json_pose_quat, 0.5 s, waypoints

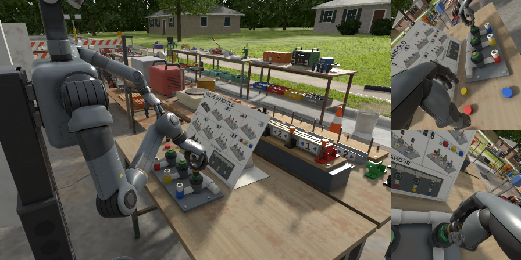R 448 -167 134, 0 1 -100, 80 -59 0, 19, tips 13 30 123, 25 63 124, 6 67 124, -14 43 56. L 463 298 205, 0 0 -100, -45 89 0, 69, tips 17 -4 124, 27 -89 125, 6 -90 125, -13 -40 66. Base. Camera -14 -903 665, 49 78 -39, 85 -53 0
{"right": {"position": [0.448, -0.167, 0.134], "rotation": [0.004, -0.893, -0.451, -0.002], "gripper": 0.019, "thumb": [0.013, 0.030, 0.123], "index": [0.025, 0.063, 0.124], "middle": [0.006, 0.067, 0.124], "ring": [-0.014, 0.043, 0.056]}, "left": {"position": [0.463, 0.298, 0.205], "rotation": [0.000, -0.229, 0.973, 0.000], "gripper": 0.069, "thumb": [0.017, -0.004, 0.124], "index": [0.027, -0.089, 0.125], "middle": [0.006, -0.090, 0.125], "ring": [-0.013, -0.040, 0.066]}, "base": [0.000, 0.000, 0.000]}

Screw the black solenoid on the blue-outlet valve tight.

{"right": {"position": [0.448, -0.168, 0.135], "rotation": [0.003, -0.966, -0.260, -0.001], "gripper": 0.001, "thumb": [0.024, 0.059, 0.111], "index": [0.024, 0.049, 0.119], "middle": [0.006, 0.051, 0.118], "ring": [-0.013, 0.043, 0.056]}, "left": {"middle": [0.006, -0.089, 0.125], "ring": [-0.013, -0.041, 0.066]}, "base": [0.000, 0.000, 0.001]}
